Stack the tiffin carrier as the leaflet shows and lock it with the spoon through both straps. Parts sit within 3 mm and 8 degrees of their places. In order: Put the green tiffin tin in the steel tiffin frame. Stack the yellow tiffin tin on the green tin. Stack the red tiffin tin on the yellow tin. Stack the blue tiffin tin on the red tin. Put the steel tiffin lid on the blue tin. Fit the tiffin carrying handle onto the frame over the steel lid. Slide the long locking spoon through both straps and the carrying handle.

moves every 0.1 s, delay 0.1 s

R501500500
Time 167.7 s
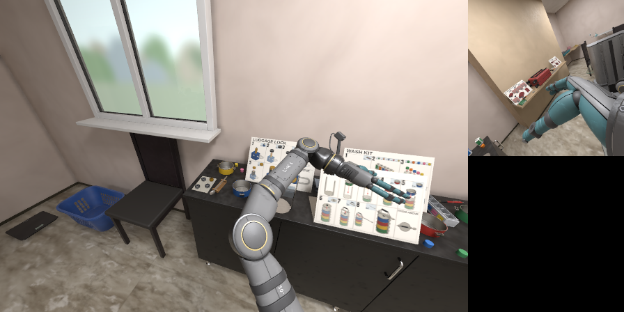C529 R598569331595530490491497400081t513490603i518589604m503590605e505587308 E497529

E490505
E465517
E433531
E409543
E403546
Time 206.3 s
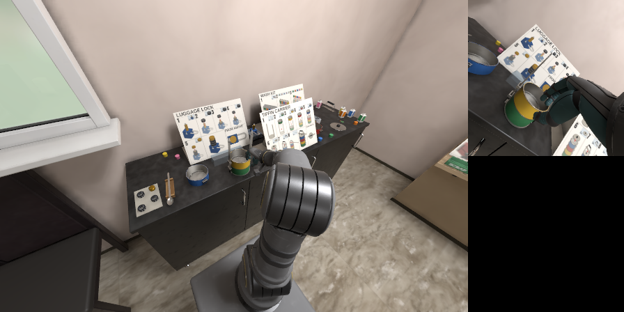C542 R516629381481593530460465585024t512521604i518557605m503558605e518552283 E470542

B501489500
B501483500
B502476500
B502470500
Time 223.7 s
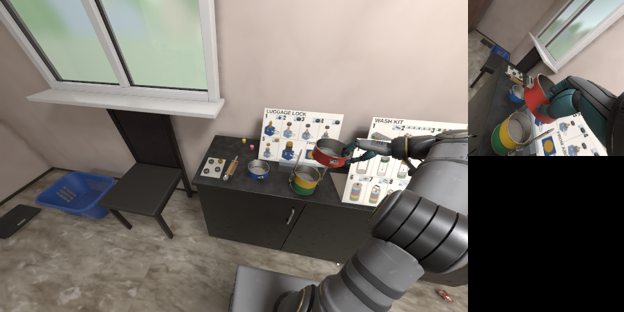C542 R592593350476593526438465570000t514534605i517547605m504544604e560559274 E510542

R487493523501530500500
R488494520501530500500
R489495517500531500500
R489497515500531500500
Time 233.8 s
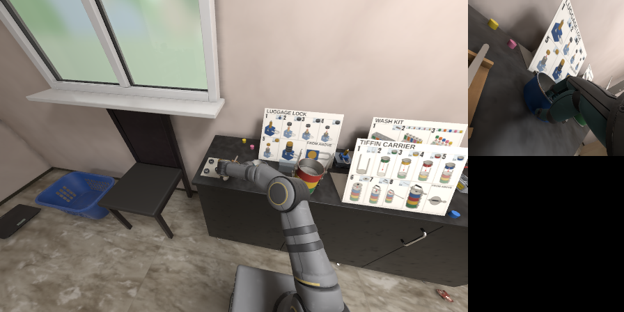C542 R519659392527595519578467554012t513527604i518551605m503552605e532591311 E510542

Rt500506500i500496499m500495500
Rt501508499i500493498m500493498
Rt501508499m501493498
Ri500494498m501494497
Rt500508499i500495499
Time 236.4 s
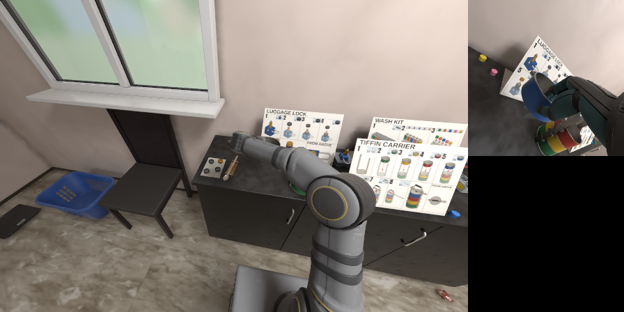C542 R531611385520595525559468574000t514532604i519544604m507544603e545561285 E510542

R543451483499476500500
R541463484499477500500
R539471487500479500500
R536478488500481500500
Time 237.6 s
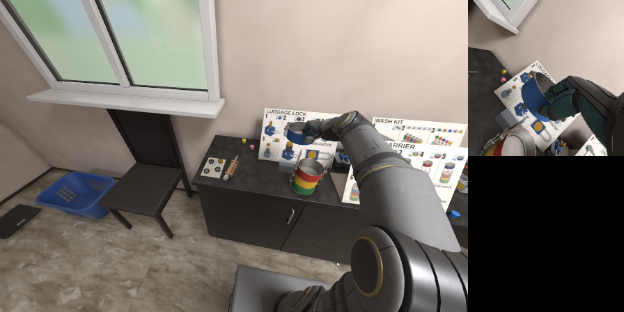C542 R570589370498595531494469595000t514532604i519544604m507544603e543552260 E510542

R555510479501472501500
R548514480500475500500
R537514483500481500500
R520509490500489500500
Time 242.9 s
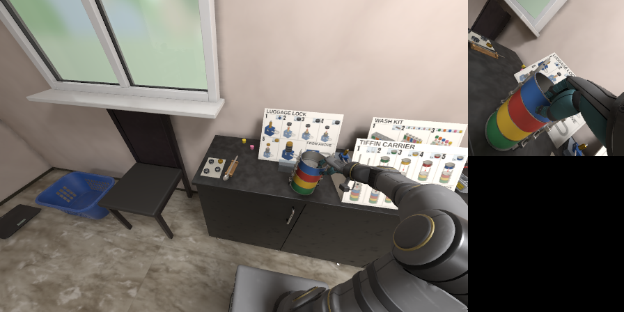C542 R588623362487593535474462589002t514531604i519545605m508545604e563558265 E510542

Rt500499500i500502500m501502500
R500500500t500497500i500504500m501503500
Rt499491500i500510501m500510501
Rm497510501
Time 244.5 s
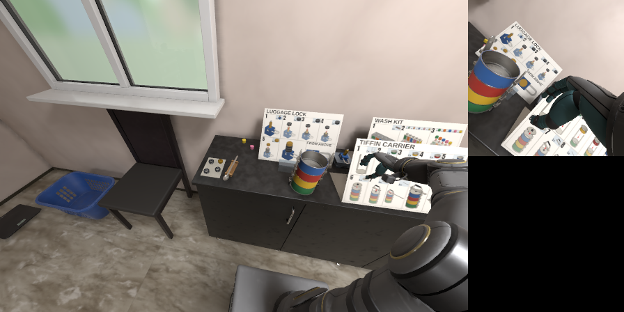C542 R622607343500596528522472594040t513513604i518565606m504566605e557555260 E510542

R567520467495525501500
R566522468495524501500
R566524469495524501500
R566525469495524501500
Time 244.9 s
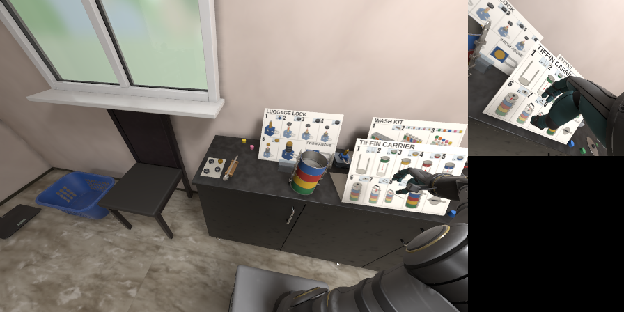C542 R645614331505598522549479585040t513513604i518565606m504566605e565558261 E510542

R566527470495524501500
R566528470494524501500
R565528472494525501500
R563528473494525501500
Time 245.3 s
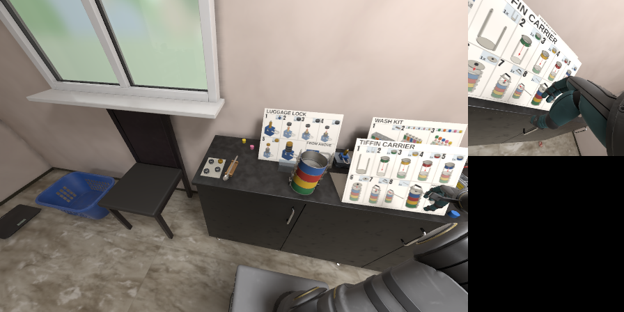C542 R668624319508599513572485568040t513513604i518565606m504566605e576565266 E510542

R555524478495523501500
R543519484496519500500
R527511491497513500500
hold
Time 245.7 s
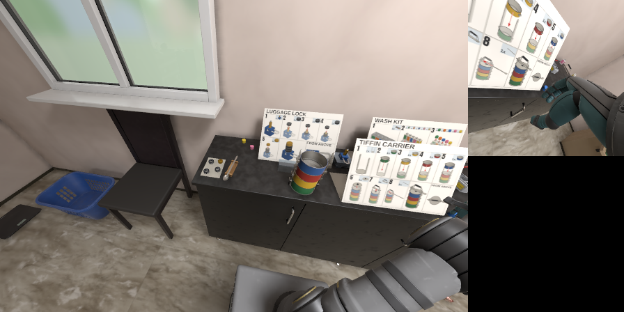C542 R684631312509599506586489550040t513513604i518565606m504566605e585574272 E510542

R504501500
R500500501
hold
hold
hold
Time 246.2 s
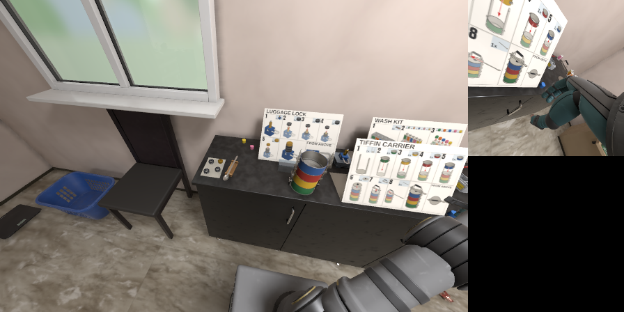C542 R685631312509599505587489548040t513513604i518565606m504566605e585575272 E510542

hold
B502496500
B504489500
B508479500
B511470500
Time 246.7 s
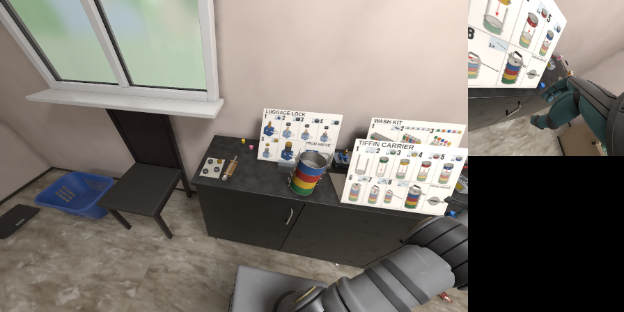C542 R686631312509599505587489548040t513513604i518565606m504566605e586575272 E510542

B514462500
B516455500
B519448500
B522442500
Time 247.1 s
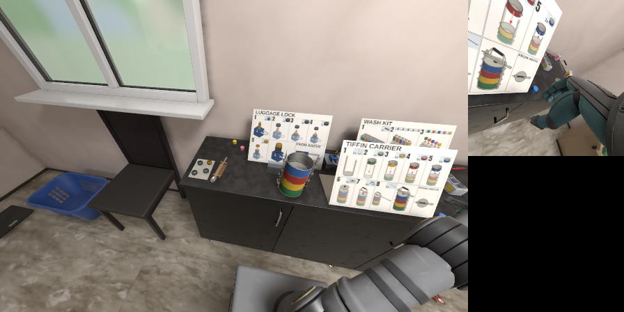C542 R686631312509599505587489548040t513513604i518565606m504566605e586575272 E510542

B524437500
B525434500
B525431500
B526429500
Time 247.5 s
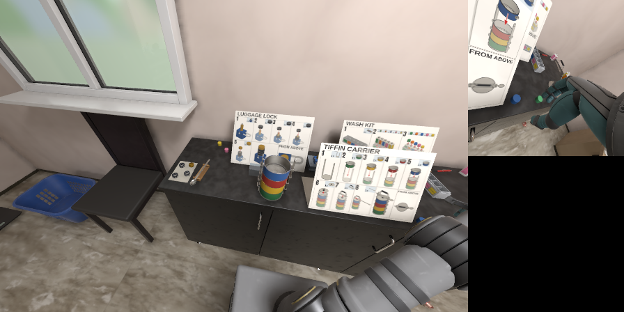C542 R685631312509599505587489548040t513513604i518565606m504566605e585575272 E510542

B526427500
B527428500
B526430500
B525433500
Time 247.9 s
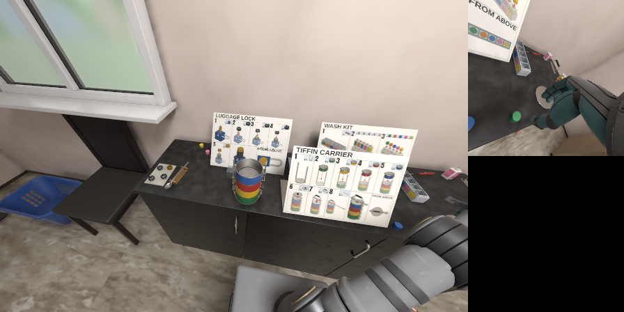C542 R685631312509599505587490548040t513513604i518565606m504566605e585575272 E510542

B523437500
B522442500
B519448500
B517454500
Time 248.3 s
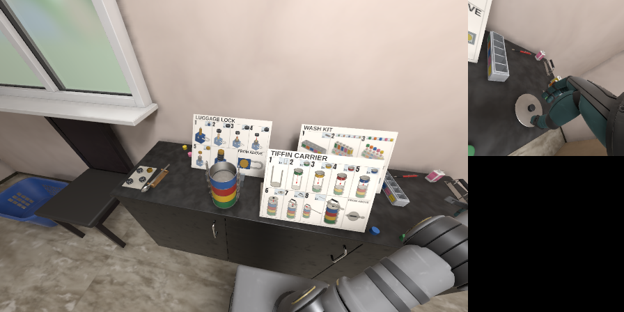C542 R685631312509599505587490548040t513513604i518565606m504566605e585575272 E510542

B514461500
B512469500
B508478500
B505488500
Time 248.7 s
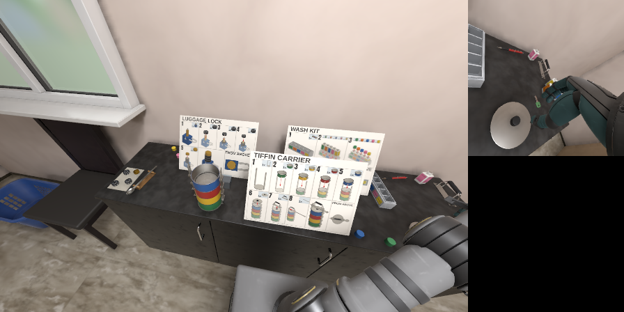C542 R685632312509599505587490548040t513513604i518565606m504566605e585575272 E510542

hold
hold
hold
hold
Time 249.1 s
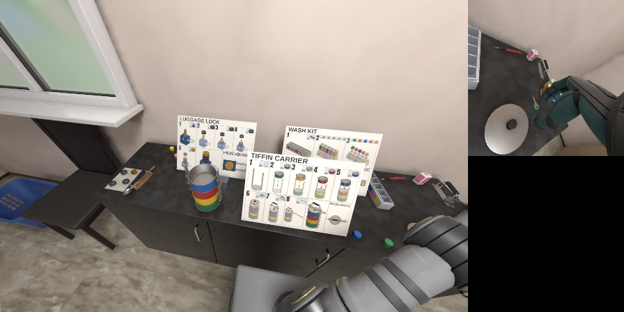C542 R685631312509599505587489548040t513513604i518565606m504566605e585575272 E510542

hold
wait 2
E486505
E459515
E428526
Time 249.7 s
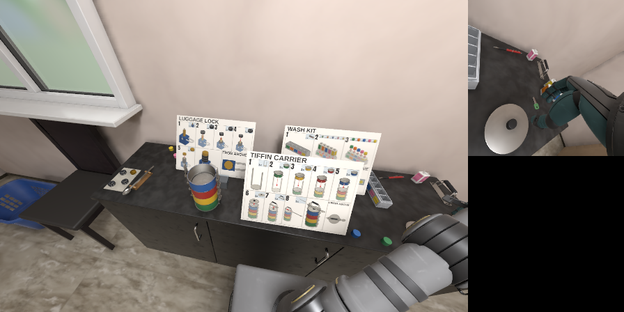C543 R682631320509599505585489552040t513513604i518565606m504566605e583575276 E508542

E409533
E412531
E437522
hold
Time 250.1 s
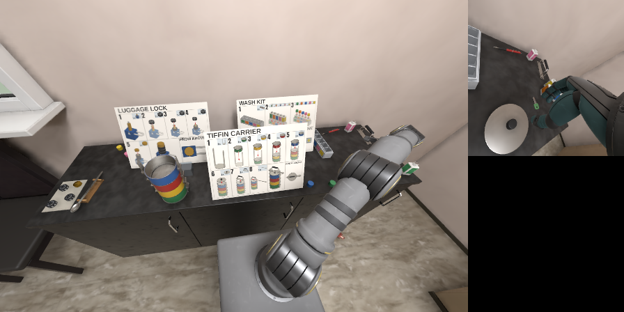C550 R641629378507599508563489577040t513513604i518565606m504566605e563572304 E488549

hold
hold
hold
hold
hold
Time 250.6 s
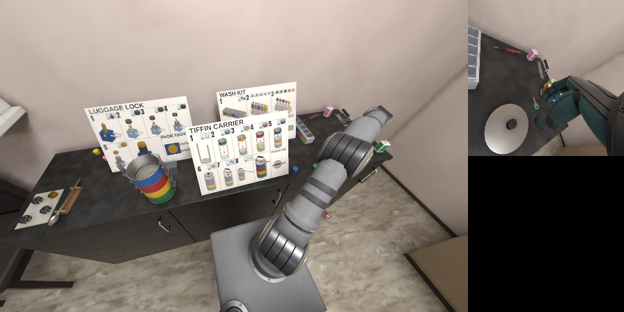C551 R633628385506599509559489580040t513513604i518565606m504566605e559572308 E485550

R499513500
R499527499
R499542498
R499548498
R499544499
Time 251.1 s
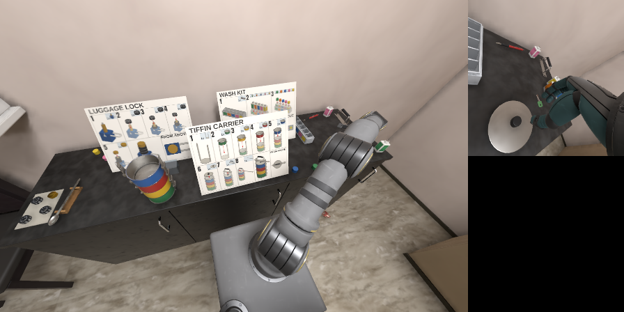C551 R633638385506599508559490580040t513513604i518565606m504566605e561574308 E485550

R499536499
R499520500
hold
hold
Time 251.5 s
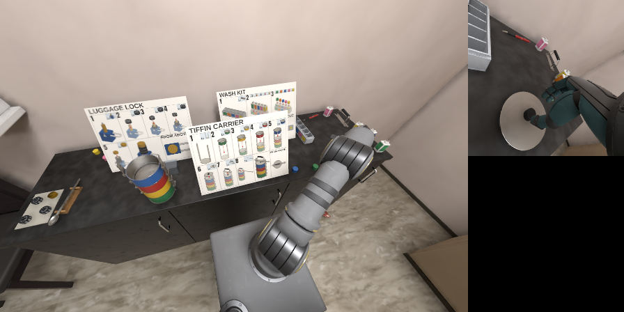C551 R633649385506599508559490580040t513513604i518565606m504566605e563577309 E485550

hold
R501507501t500504500i500497500m500497500
R502514501t500506500i500494500m500495500
R502520500m500495500
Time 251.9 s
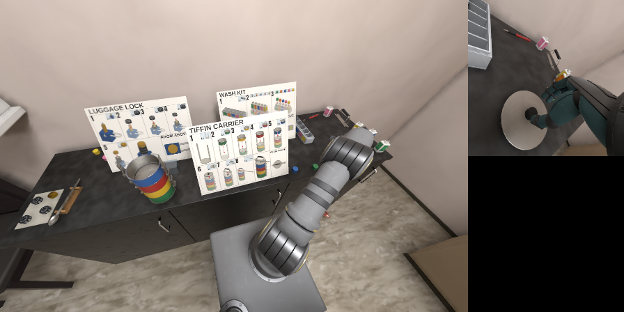C551 R633652385506599508559490580035t513516605i518563606m504563605e564578309 E485550

R501519500t500505500i500494500m500495500
R500515500t500504500i500494500m500495500
R500510500t500504500i500494500m500495500
R500505501t500504500i500494500m500495500
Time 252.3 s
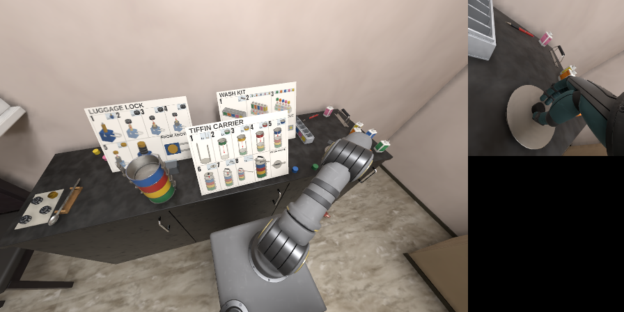C551 R634657385506599508559490580023t513521605i518555606m504557605e566580310 E485550

Rt500504500i500494500m500495500
Rt500499500i500499500m500494500
Rt500501500i499498500m500499500
Rt500508498i499493498m500498499
Rt501516496i499489497m500497498
Rm500496498
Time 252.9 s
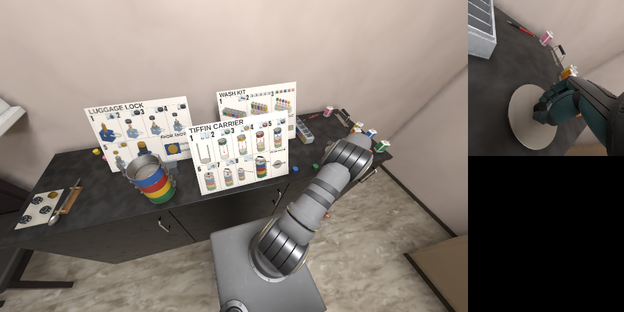C551 R634658385506599509559489580017t513523605i518552606m504553605e566581310 E485550

Rt501516496i500489496m500495498
hold
Rt501516495i499489496
hold
R499497500i499489496m500495498
R499486500t502517495i499488496
R496471502m500494498
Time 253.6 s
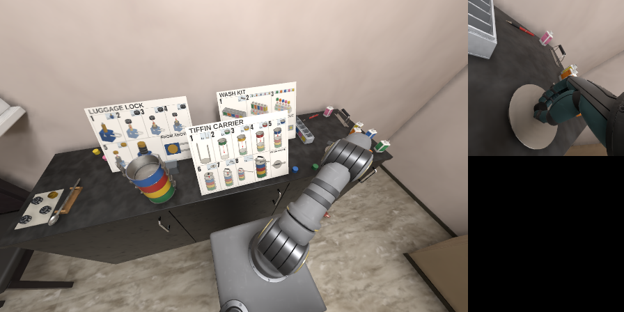C551 R634657385506599508559490580016t512523605i518551606m503553605e565580310 E485550

R488453506
R478440511500498500500t502518494
R468432513500497500500t502520494i499486495
R462429513500496500500t502520493
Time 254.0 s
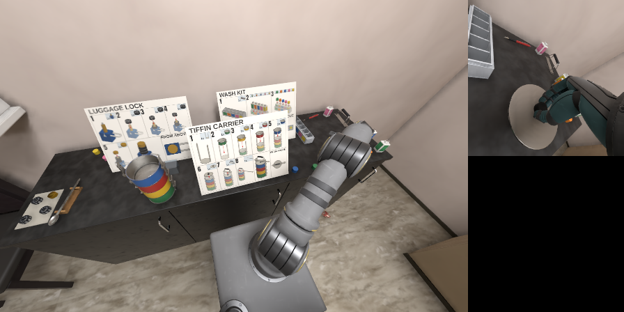C551 R628639388506599509557489581016t513524605i518551606m503553605e558572309 E485550

R456431511500496500500m501494497
R451433509500496500500
R446437506500495500500
R442440504500494500500
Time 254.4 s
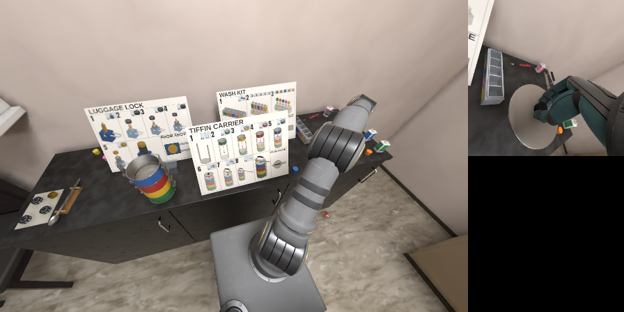C551 R611615391506599509553489584016t513524604i518551606m503553605e546562304 E485550

R438445501499494500500
R435449499499494500500
R432453497499493500500
R430457494500493500500
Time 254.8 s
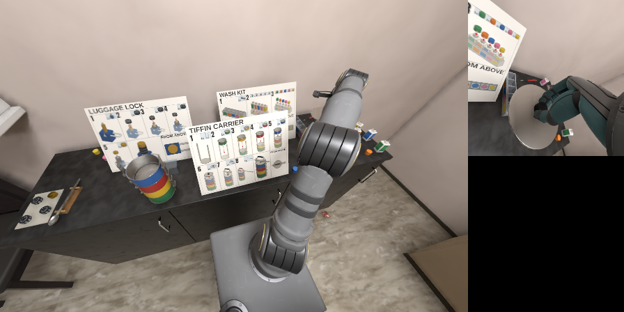C551 R589597391506599509547489588016t513524604i518551606m503553605e536555296 E485550

R428461492500492501500
R426465490500492501500
R424470488499492501500
R422474486499492500500
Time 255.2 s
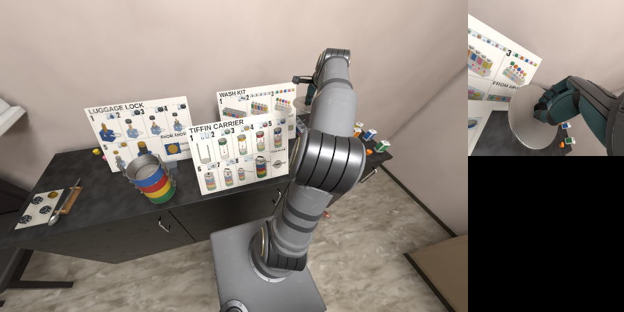C551 R564584389504599510538489592016t513524604i518551606m503553605e530551285 E485550

R422478484500492500500
R422481483500492500500
R422484481500492500500
R421487480499491501500
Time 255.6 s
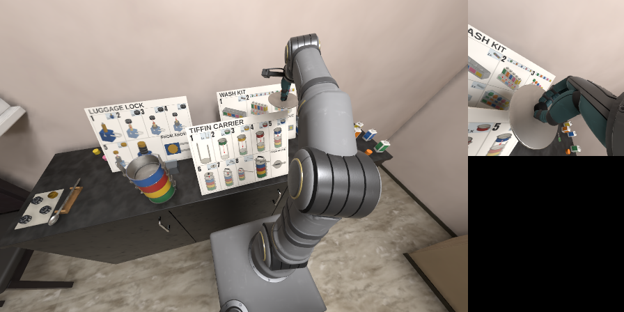C551 R536577383504599511530489595016t513524604i518551606m503553605e527549276 E485550

R420490479499491501500
R421493478499491501500
R421496477500491500500
R422499476500491500500
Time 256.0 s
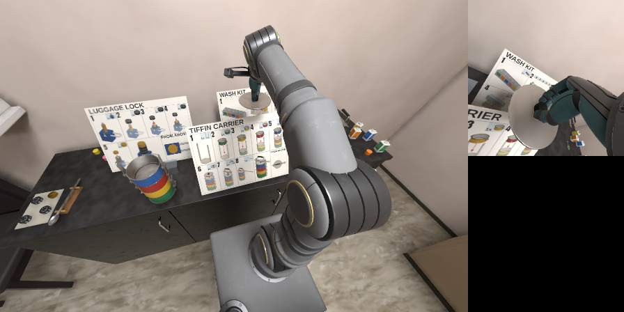C551 R508574376502599510519489598016t513524604i518551606m503553605e526549271 E485550

R422501474500491500500
R422503473499491500500
R423505472499491501500
R424508472499491501500
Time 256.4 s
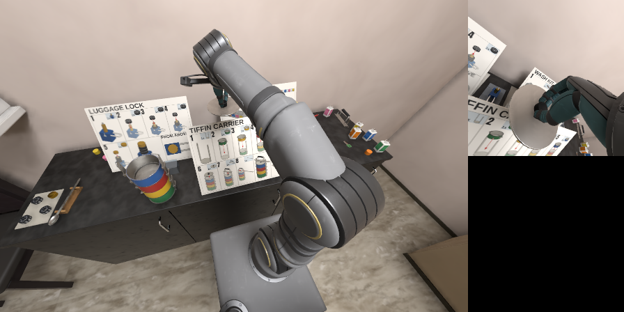C551 R481575366502599510509490599016t513524604i518551606m503553605e524549272 E485550

R424510471500491501500
R425512470500490500500
R426515468500490500500
R427517467500490500500
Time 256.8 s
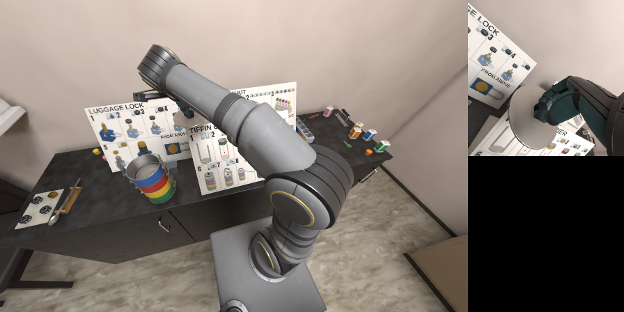C551 R454579356500599510498490599016t513524604i518551606m503553605e518550278 E485550

R429519465500490501500
R430522463500490501500
R435525461500490501500
R441528461500490501500
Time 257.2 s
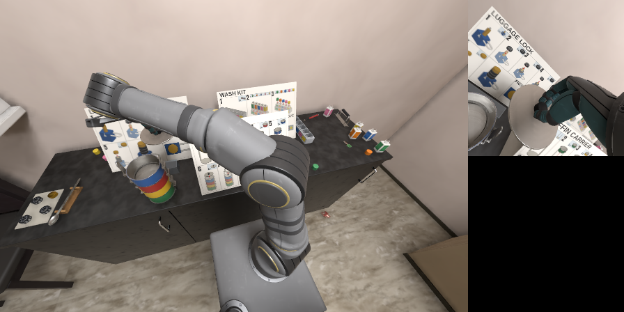C551 R429587344499599511486489598016t513524604i518551606m503553605e509553285 E485550

R455526465500491500500
R469521472500493500500
R485512483
R495506493
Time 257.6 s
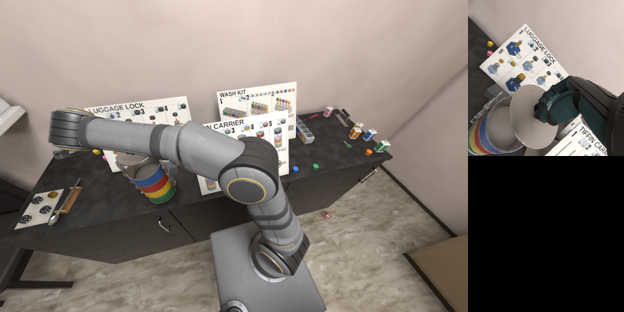C551 R416595333498599511477489597016t513524604i518551606m503553605e502556287 E485550

hold
hold
R501499501
R501500501499500501500
R502506502498502502500
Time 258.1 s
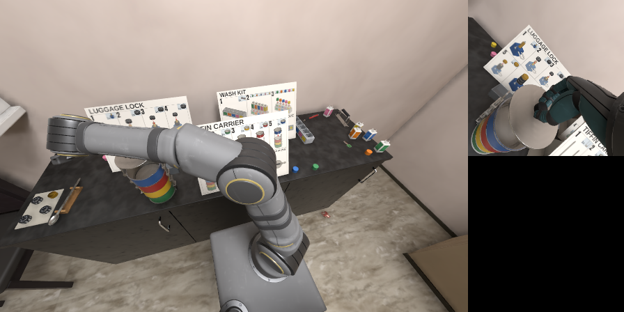C551 R415595333498599510477489597016t513524604i518551606m503553605e502556286 E485550

R503514503496504504500
R502524503
R502531502498503502500
R501532501
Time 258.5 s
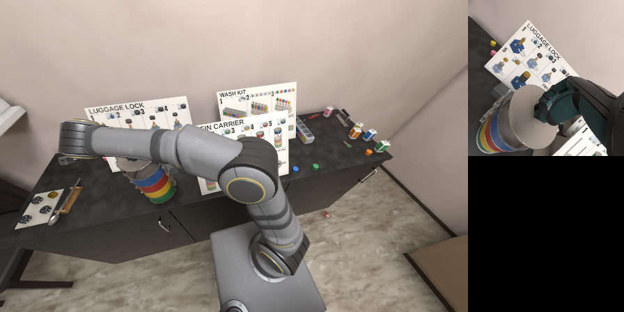C551 R416602333495600507481492598016t513524604i518551606m503553605e502556287 E485550

R501527501
R501519501
R501513501
R501508500
